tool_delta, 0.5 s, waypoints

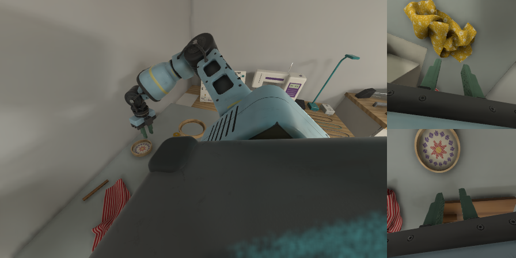R -234 448 493, 0 100 0, 54 0 84, 28. L -377 382 -233, 0 100 0, -98 -1 18, 38. Base. Head -70 40. Camera 598, 0 65 76, 100 0 0

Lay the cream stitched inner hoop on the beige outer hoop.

R552431593500500457500 L500500500500500500500 B500500500 E501500
